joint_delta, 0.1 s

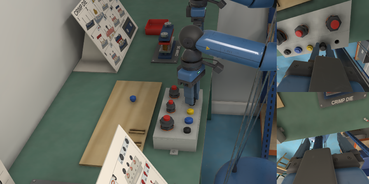R joints -14 -16 130 0 -114 14, 315 -159 130, 0 0 -100, 0 -100 0, 94. L joints -8 -20 122 0 -102 -15, 307 184 67, 0 0 -100, -40 -92 0, 25. Torso joints 810. Base. Camera 181 1307 857, 22 -80 -55, -97 -21 -8

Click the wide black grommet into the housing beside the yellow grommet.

L500500492500508500475 B500500500
